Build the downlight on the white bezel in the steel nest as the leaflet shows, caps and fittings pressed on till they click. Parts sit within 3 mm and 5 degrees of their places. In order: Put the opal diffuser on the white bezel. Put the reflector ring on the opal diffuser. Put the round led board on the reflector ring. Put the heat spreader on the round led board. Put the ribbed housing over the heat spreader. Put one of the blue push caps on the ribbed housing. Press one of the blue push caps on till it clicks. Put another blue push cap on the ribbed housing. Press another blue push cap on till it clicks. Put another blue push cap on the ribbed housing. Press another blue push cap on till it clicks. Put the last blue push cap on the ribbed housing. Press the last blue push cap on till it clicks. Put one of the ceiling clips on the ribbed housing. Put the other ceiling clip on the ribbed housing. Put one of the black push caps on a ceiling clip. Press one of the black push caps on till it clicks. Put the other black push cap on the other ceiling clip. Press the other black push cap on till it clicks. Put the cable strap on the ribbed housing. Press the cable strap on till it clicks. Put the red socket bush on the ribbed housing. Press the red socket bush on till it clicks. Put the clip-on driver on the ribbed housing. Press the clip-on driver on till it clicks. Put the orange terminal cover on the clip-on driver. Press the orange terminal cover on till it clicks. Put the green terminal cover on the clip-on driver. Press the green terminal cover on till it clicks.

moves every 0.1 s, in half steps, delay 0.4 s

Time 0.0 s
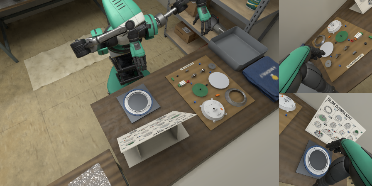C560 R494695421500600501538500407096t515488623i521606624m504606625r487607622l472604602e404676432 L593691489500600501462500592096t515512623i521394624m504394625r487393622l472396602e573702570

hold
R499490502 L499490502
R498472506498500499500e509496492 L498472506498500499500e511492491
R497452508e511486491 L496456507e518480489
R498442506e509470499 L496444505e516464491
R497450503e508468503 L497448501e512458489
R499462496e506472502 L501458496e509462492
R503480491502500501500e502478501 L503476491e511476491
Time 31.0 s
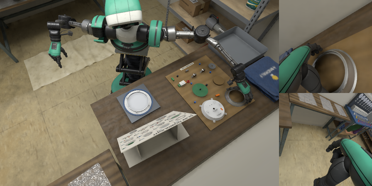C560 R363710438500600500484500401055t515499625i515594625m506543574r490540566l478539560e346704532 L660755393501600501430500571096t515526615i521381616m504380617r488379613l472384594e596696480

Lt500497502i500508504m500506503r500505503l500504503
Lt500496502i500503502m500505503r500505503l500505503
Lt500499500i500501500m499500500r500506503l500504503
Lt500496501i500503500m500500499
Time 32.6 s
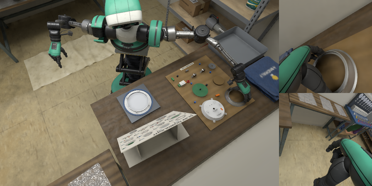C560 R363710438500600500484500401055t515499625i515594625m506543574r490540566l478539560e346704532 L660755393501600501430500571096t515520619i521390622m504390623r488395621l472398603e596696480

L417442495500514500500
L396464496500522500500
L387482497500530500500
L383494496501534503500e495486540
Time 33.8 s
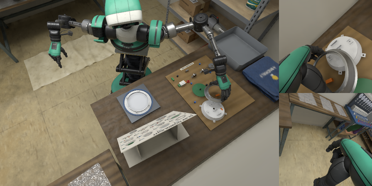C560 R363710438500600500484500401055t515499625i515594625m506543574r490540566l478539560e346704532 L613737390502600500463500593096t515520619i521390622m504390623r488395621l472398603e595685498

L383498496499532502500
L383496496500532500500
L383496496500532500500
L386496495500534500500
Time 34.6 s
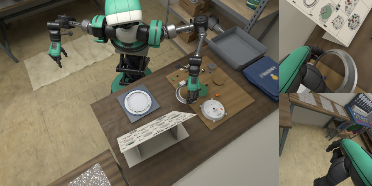C560 R363710438500600500484500401055t515499625i515594625m506543574r490540566l478539560e346704532 L564736388502600500509500600096t515519619i521390622m505390624r488395621l472398603e596688490

L386496495500534500500
L386496495499534502500
L385494497499534502500t499497501r500502501
L383496496499532502500e457558403
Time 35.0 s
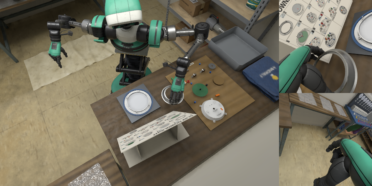C560 R363710438500600500484500401055t515499625i515594625m506543574r490540566l478539560e346704532 L540736386502600500532500595096t515519619i521390622m505390624r488395621l472398603e596697476

L384496494498532499500e448548404
L384502494498532499500
L389510496500532500500
L406528496500526500500
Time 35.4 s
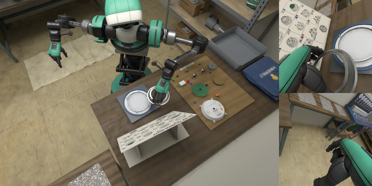C560 R363710438500600500484500401055t515499625i515594625m506543574r490540566l478539560e346704532 L517735385500600500553499585096t515519619i521390622m505390624r488396622l472398603e590710457

L429544497499518502500
L461552497499510502500
L485548499
L498532499
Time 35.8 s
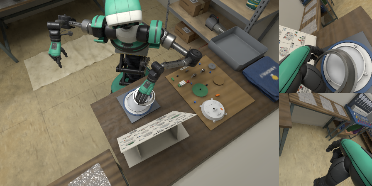C560 R363710438500600500484500401055t515499625i515594625m506543574r490540566l478539560e346704532 L493737384501600500571499571096t515520619i521390622m505390624r488396622l472398603e577718440

L500516500
hold
hold
hold
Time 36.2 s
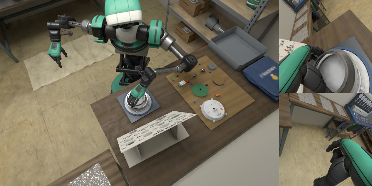C560 R363710438500600500484500401055t515499625i515594625m506543574r490540566l478539560e346704532 L486747384501600500575499566096t515520619i521390622m505390624r488396622l472398603e574722439

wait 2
L501498503
hold
L502500501
hold
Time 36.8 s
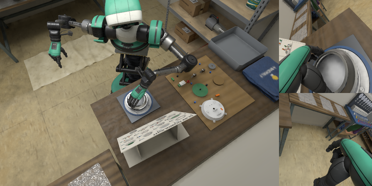C560 R363710438500600500484500401055t515499625i515594625m506543574r490540566l478539560e346704532 L486748384500600500575500566096t515520619i521390622m505390624r488396622l472398603e575722439

hold
hold
L502500501498500499500
L504502499497498497500
L506504500497498497500
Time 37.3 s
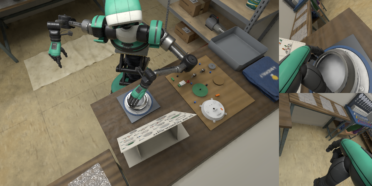C560 R363710438500600500484500401055t515499625i515594625m506543574r490540566l478539560e346704532 L486748384500600500575500566096t515520619i521390622m505390624r488396622l472398603e575722439

L504504499497498497500
L504506499
L502510501m499502500r501501500
L500510500
L500506500
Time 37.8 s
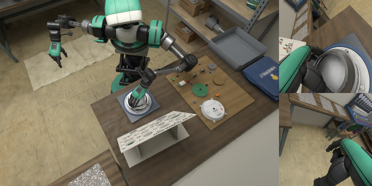C560 R363710438500600500484500401055t515499625i515594625m506543574r490540566l478539560e346704532 L487749383502600498574500567096t515520619i521390622m505390624r488396622l472398603e575722440

L500504500
L500504500
L500504500
L500504500
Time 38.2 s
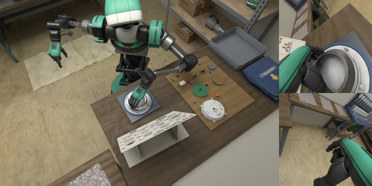C560 R363710438500600500484500401055t515499625i515594625m506543574r490540566l478539560e346704532 L487751383503600498574500567096t515520619i521390622m504390623r488396622l472398603e576723440

L500504500
L500504500
L500504500
L502506501
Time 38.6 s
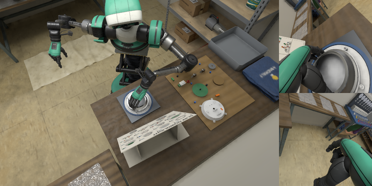C560 R363710438500600500484500401055t515499625i515594625m506543574r490540566l478539560e346704532 L487752383503600498574500567096t515520619i521390622m504390623r488396622l472398603e576723440

L502506501
L499504502
L499502502
hold
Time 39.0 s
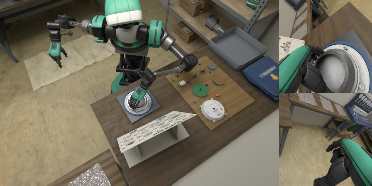C560 R363710438500600500484500401055t515499625i515594625m506543574r490540566l478539560e346704532 L487753383503600498574500567096t515520619i521390622m504390623r488396622l472398603e576723441

hold
hold
Lt499498500i500503501m500501500r500501500
Lt499500500i500501500m500500501r500500501
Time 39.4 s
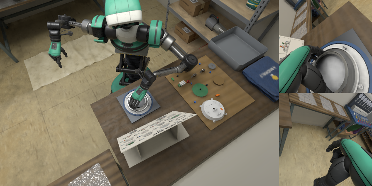C560 R363710438500600500484500401055t515499625i515594625m506543574r490540566l478539560e346704532 L487754383503600498574500567096t515520619i521390622m504390623r488396622l472398603e576724441

L500500500t500501499i500499499m500499499r500499500l500499499
Lt500502499i500498499m500498499r500498500l500498499
Lt500502499i500497499m500497498r500497499l500497498
Lt498503499i500497498m500496498r500497499l500497498
Lt501507496i500491494m500491494r500488493l500489492
Lt501505497i500492494
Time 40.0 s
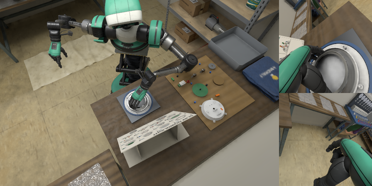C560 R363710438500600500484500401055t515499625i515594625m506543574r490540566l478539560e346704532 L487754383503600498574500567096t515521618i521389621m504389623r488395622l472397603e576724441

Lt500502498i500494496l500491493
Lt500499500r500494496l500496496
L500494500t500499500
L500482500
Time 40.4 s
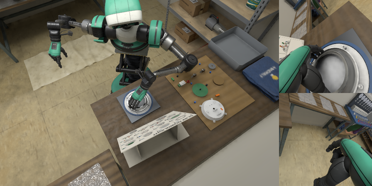C560 R363710438500600500484500401055t515499625i515594625m506543574r490540566l478539560e346704532 L487754383503600498574500567096t515528615i521381616m504381618r488385617l471387596e576724441

L500466500l500499499
L500450500
L500440500e496478488
L500440500
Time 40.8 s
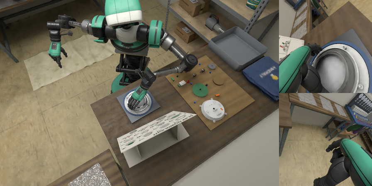C560 R363710438500600500484500401055t515499625i515594625m506543574r490540566l478539560e346704532 L487752383503600498574499567096t515527615i521379615m504379616r488379613l471383592e576723441

L499452502
L499468502
L500480500
hold
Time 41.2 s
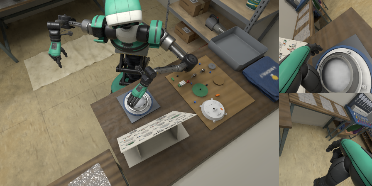C560 R363710438500600500484500401055t515499625i515594625m506543574r490540566l478539560e346704532 L487741383502600497574500567096t515527614i521379615m504379616r488379613l471383592e575720438

hold
hold
Li500501500
Lt500497502i501504503m501502501r499509503l500501502
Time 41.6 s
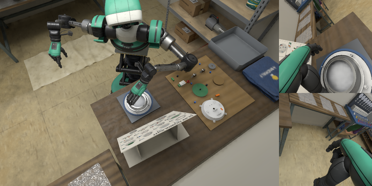C560 R363710438500600500484500401055t515499625i515594625m506543574r490540566l478539560e346704532 L487737383503600498574500567096t515527614i521379615m504379616r488379613l471383592e574718437

Lt501493506i502509507m502507505r499543503l501519512
Lt500488508i502512508m502511508r501574479l505559509
Lt501488506i502512506m502512507r503567455l507575482
Lt499492503l505555458
Lr501509472l503523462
hold
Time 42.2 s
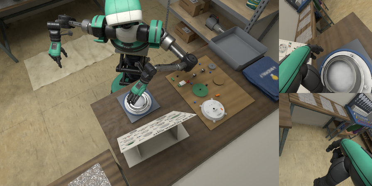C560 R363710438500600500484500401055t515499625i515594625m506543574r490540566l478539560e346704532 L487737383502600498574500567096t516521620i523387621m505385621r487423615l473406605e574718437

Lr500500494l501500494
Lr500500498
Ll500499497
hold
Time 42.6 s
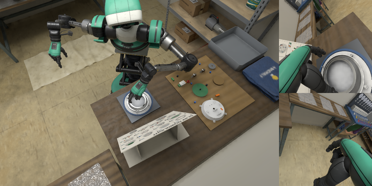C560 R363710438500600500484500401055t515499625i515594625m506543574r490540566l478539560e346704532 L487737383502600498574500567096t515513623i524395624m506393625r490460569l478462564e574718437

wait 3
L500486500
L506470502
L523458506
L547460512t500492501i500507501m500504500
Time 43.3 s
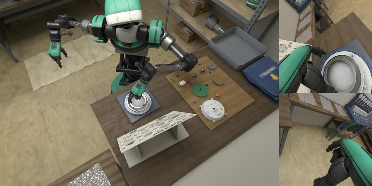C560 R363710438500600500484500401055t515499625i515594625m506543574r490540566l478539560e346704532 L487737383502600498574500567096t515513623i524395624m506393625r490460566l478461560e574718437

L576474518t500486501i500513501m500509500
L598490523t500484501i500515501m500513500
L609502522502498501500t500486500i500513500m500513500
L611506523t500486500i500513500m500513500
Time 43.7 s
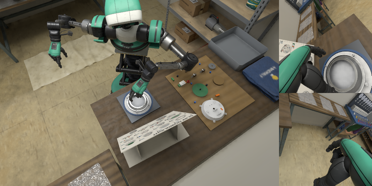C560 R362710438500600500484500401055t515499625i515594625m506543574r490540566l478539560e346704532 L492730384502600498574500567096t515511623i524396624m506394625r490460566l478461560e576716438

L611508523502498501500t500487500i500513500m500513500
L609510522502498501500t500487500i500513500m500512500
L609510522t500489500i500512500m500512500e527428613
L611510523502498501500t500491500i500512500m500512500
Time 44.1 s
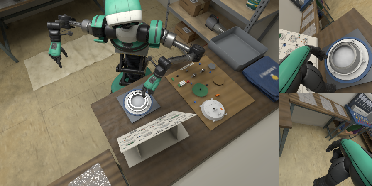C560 R363710438500600500484500401055t515499625i515594625m506543574r490540566l478539560e346704533 L513729389502600498574500568065t515492624i524414625m506410625r490460566l478461560e590709457

L611508523501498503500t500492500i500505500m500511500
L609508522t500497500i500505500m500509500
L609510522502498501500t501498500m500501500r500500499l501500499
L609510522t501501500i500502500m500501500
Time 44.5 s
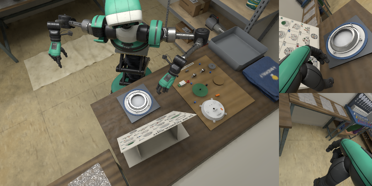C560 R363710438500600500484500401055t515499625i515594625m506543574r490540566l478539560e346704532 L535731394502600498573500568035t515478624i524430625m506425625r490460566l478461560e596694480

L611510521
L611510521502498501500t500496499i500502499m500504499r500500499l500500499
L609510522t500499500i499500500m500501500r500500501l500500501
L609510522t500499500i500501500l500500501
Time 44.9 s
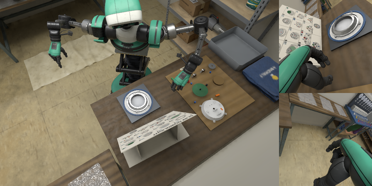C560 R363710438500600500484500401055t515499625i515594625m506543574r490540566l478539560e346704532 L558733399501600499572500569026t515474624i524435625m506431625r490460566l479461560e595687495

L609516522t500497500i500502500m500501500r500500498l500500498
L604524523503498499500t500501500i500499500m500499500r501500500l500500499
L585540518t500496500i500501500m500502500r500500499
L561552512t500500501i500498501m500501501r500500502l501500501
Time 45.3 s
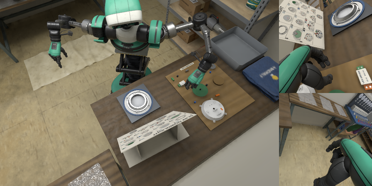C560 R363710438500600500484500401055t515499625i515594625m506543574r490540566l478539560e346704532 L581735403500600499572500570024t515473624i523435625m506433625r490460566l479461560e595687501

L533554507t500498500i500501500m500501500r499500500
L513546505t500501500i500499500r500500501
L502530501500498500500
L500514500
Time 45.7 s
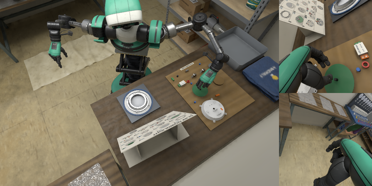C560 R363710438500600500484500401055t515499625i515594625m506543574r490540566l478539560e346704532 L598742407500600500571499570021t515471624i524436625m506435625r490460565l479461559e595689501

L500504500
hold
hold
L500506500
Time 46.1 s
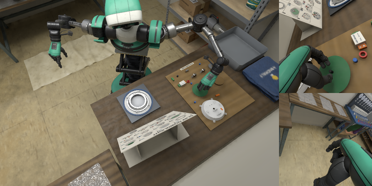C560 R363710438500600500484500401055t515499625i515594625m506543574r490540566l478539560e346704532 L600749408500600501571499571022t515472624i524435625m506435625r490460566l479461559e595690500

L502512501
L503516499
L503516499
L500514500498502499500
L500510500
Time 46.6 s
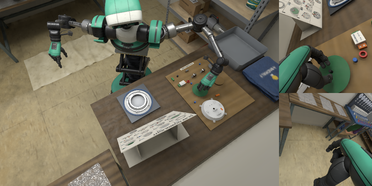C560 R363710438500600500484500401055t515499625i515594625m506543574r490540566l478539560e346704532 L600750408500600501571499571022t515472624i524435625m506435625r490460566l479461559e595690500

hold
hold
hold
Lt500496500i500505500m500504500
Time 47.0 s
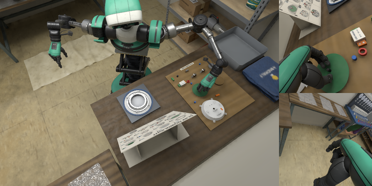C560 R363710438500600500484500401055t515499625i515594625m506543574r490540566l478539560e346704532 L601753408501600500571500570022t515472624i524435625m506435625r490460566l479461559e595691500

hold
Lt500496500i500505500
Lt500496500i500505500m500504500
Li500505500m500504500
Lt500497500i500505500m500504500
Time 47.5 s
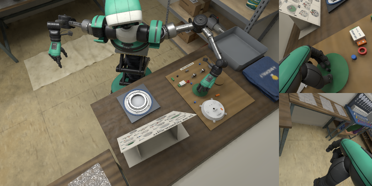C560 R363710438500600500484500401055t515499625i515594625m506543574r490540566l478539560e346704532 L601754407501600500571500570018t515470624i524437625m506436625r490460566l479461559e595691500

Lt500496500i500506500m500504500
Li500506499m500504500
Lt499496500i500505499m500504500
Lt500501500i500501499m500504500
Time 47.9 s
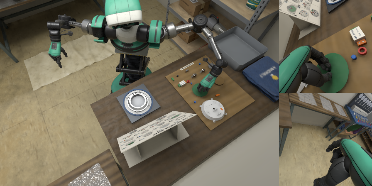C560 R363710438500600500484500401055t515499625i515594625m506543574r490540566l478539560e346704532 L601754408501600500571500570009t515466624i524443626m506441625r490460566l479461559e595691500

Lt500498500i499501500m500501500
Lt501493497i499503499m500502498r500500498l500500499
Lt501493498m500501499r500500497l500500497
Lt501493498m500502499
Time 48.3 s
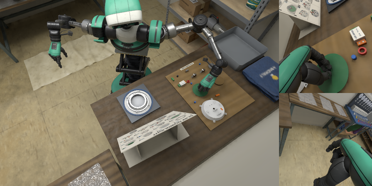C560 R363710438500600500484500401055t515499625i515594625m506543574r490540566l478539560e346704532 L601754408501600500571500570002t515464625i524448625m506446626r490460566l479461559e595691500

Li499503499m499503499r500500497
Lr500500497l501500498
Ll501499498
hold
Lr500499498l500499498
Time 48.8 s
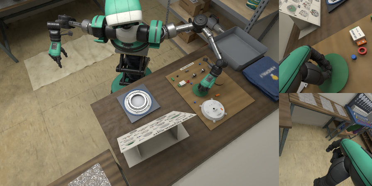C560 R363710438500600500484500401055t515499625i515594625m506543574r490540566l478539560e346704532 L601754408501600500571500570000t515462624i524449625m507445625r490460563l479461557e595691500

L500492500
L500478500
L494458500t500495498m500504498r499499499
L484442497
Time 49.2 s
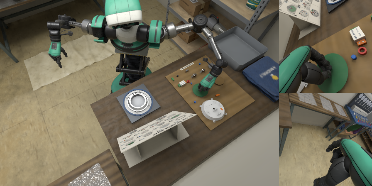C560 R363710438500600500484500401055t515499625i515594625m506543574r490540566l478539560e346704532 L601754408501600500571500570000t516461624i524449625m506445625r490460561l479460555e595691500

L458440492r500499499l500499499
L429448486r500499499
L403462482
L393478478
